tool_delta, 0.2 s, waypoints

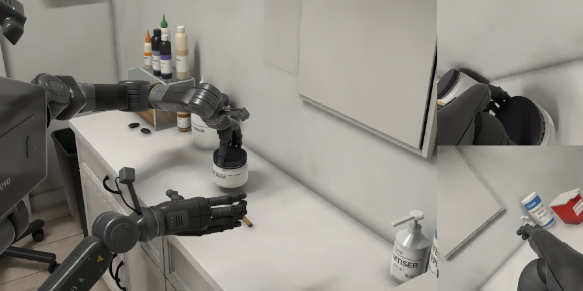R -28 579 977, 35 18 92, 94 -11 -33, 96, tips 15 -33 109, 21 127 110, 4 127 111, -13 128 107, -30 123 86. L 23 696 1404, 0 100 1, -46 1 -89, 87, tips 16 5 125, 22 -98 125, 4 -97 126, -12 -89 122, -28 -92 108. Camera 811, 0 43 90, 100 1 0

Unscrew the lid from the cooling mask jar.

R470502522514501498500t500500500m500500500r500500500l500500500 L522548499499500500485t501445496i498534499m501518499r500501500l500500500
